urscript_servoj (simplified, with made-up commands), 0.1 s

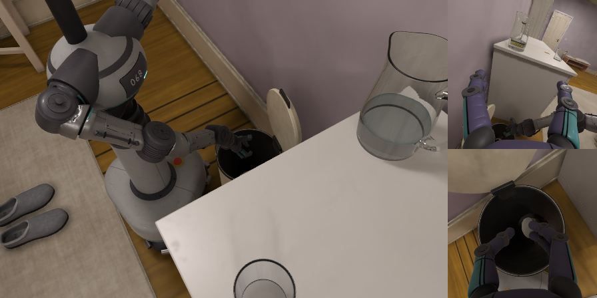R joints 55 -11 67 43 46 26 -26, 366 106 491, 40 39 -83, 45 -87 -19, 17, tips 0 -15 96, 8 13 97, -8 13 97. L joints 144 108 78 140 -78 -41 112, 282 228 988, 83 -56 -7, -53 -81 23, 83, tips 0 50 96, 8 -49 97, -8 -49 97. Torso joints 122. Camera 624 -541 1526, -27 50 -83, 93 36 -8
right: servoj([0.9598, -0.1925, 1.1682, 0.7539, 0.8101, 0.4616, -0.4582])
right: rq_move(203)
right: set_thumb([0.000, -0.015, 0.096])
right: set_index([0.008, 0.013, 0.097])
right: set_middle([-0.008, 0.013, 0.097])
left: servoj([2.5165, 1.8837, 1.3531, 2.4408, -1.3604, -0.7176, 1.9606])
left: rq_move(0)
left: set_thumb([0.000, 0.050, 0.096])
left: set_index([0.008, -0.049, 0.097])
left: set_middle([-0.008, -0.049, 0.097])
set_torso([0.122])

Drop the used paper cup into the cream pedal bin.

right: rq_move(186)
right: set_thumb([0.000, -0.017, 0.096])
right: set_index([0.008, 0.017, 0.097])
right: set_middle([-0.008, 0.016, 0.096])
